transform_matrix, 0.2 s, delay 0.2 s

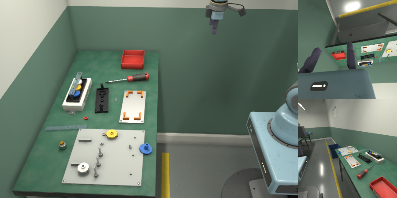R 338 -302 262, 0 0 -100, 0 100 0, 72. Base. Camera 556 698 741, 3 -76 -65, -100 -4 0
matrix: -1.000 0.000 0.000 0.338 0.000 1.000 0.000 -0.302 0.000 0.000 -1.000 0.262; gripper: 0.072
base: 0.000 0.000 0.000

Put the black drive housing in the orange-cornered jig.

matrix: -0.993 -0.122 -0.008 0.368 -0.122 0.993 -0.001 -0.292 0.008 0.000 -1.000 0.246; gripper: 0.063
